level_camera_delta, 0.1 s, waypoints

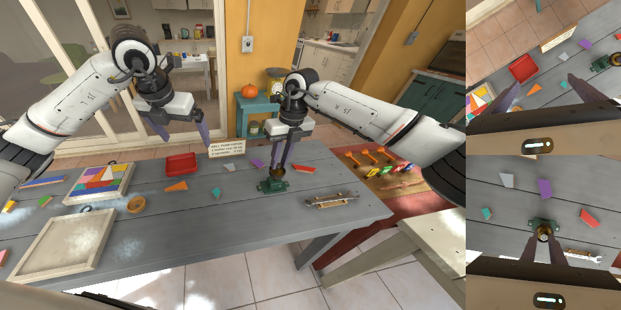R 156 376 376, 0 100 -1, 97 0 24, 27. L -145 287 393, 7 94 33, 98 0 -21, 128. Base. Head 13 42. Camera 505, 0 67 75, 100 0 0

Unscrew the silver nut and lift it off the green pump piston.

R500501500500599500500 L500500500500500499500 B500500500 E496499
